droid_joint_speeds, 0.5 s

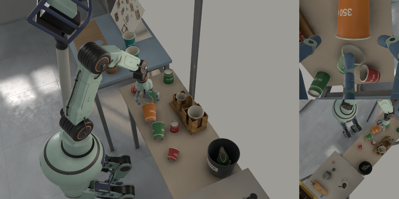R joints -38 11 122 -22 34 -92, 328 235 113, 14 0 -99, -82 56 -12, 70, tips 0 -62 147, 54 31 147, 5 -3 135. Torso joints 148. Base. Camera 249 -868 1437, 5 63 -77, 99 -15 -6

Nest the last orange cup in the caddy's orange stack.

[0.03, 0.20, 0.05, -0.17, -0.22, 0.17, 0.51, 0.000, 0.000, 0.000, 0.000, 0.000, 0.000, 0.000, 0.000, 0.000, 0.000, 0.000, 0.000, 0.000]
